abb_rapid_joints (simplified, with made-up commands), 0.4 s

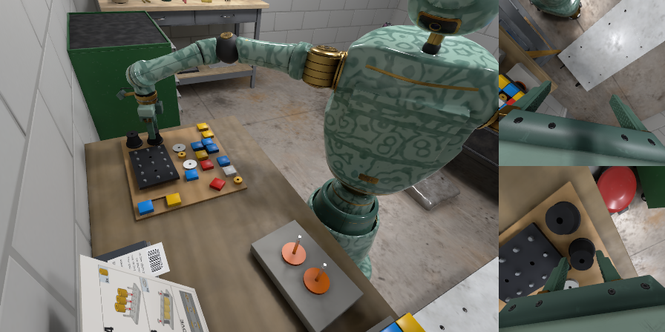R joints 107 98 -112 60 124 -91 -133, 274 -750 56, 0 1 -100, -86 -52 -1, 52. L joints 103 58 -71 94 -145 145 159, 506 355 257, 0 0 -100, 0 100 0, 110. Torso joints 265. Base. Camera 882 -148 625, -70 -25 -67, -40 91 7
T_ROB_R: MoveAbsJ [107.2,98.1,-112.0,60.3,124.4,-90.7,-132.9], v10, fine, tool0;
T_ROB_R: g_MoveTo 51.6;
T_ROB_L: MoveAbsJ [103.1,58.2,-70.7,94.3,-144.5,144.6,159.4], v10, fine, tool0;
T_ROB_L: g_MoveTo 110.0;
Set_torso [264.9];
Set_base [0.0,0.0,0.0];

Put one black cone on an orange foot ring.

T_ROB_R: MoveAbsJ [107.1,98.4,-111.9,61.0,123.6,-90.0,-132.3], v10, fine, tool0;
T_ROB_R: g_MoveTo 11.6;
Set_base [0.1,0.0,0.0];
